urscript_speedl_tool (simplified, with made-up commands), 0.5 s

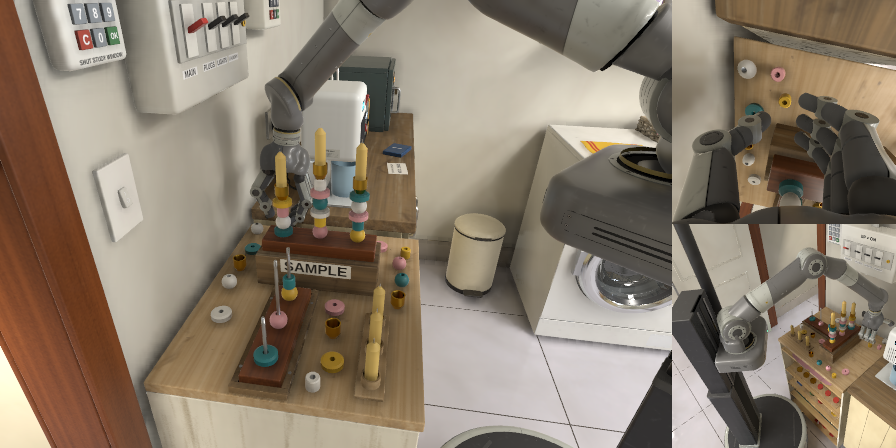R -121 466 903, -9 100 0, 100 9 -2, 34, tips 0 -30 176, 30 27 178, 0 27 178, -30 27 178. Base. Camera 564, 1 48 87, 100 -2 0

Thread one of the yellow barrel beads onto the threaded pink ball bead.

speedl(in_tool([0.006, -0.001, 0.064, 0.00, 0.01, 0.08]), a=5)
rq_move(199)
set_thumb([0.000, 0.000, 0.000])
set_index([0.000, 0.000, 0.000])
set_middle([0.000, 0.000, 0.000])
set_ring([0.000, 0.000, 0.000])
set_base([0.000, 0.000, 0.000])
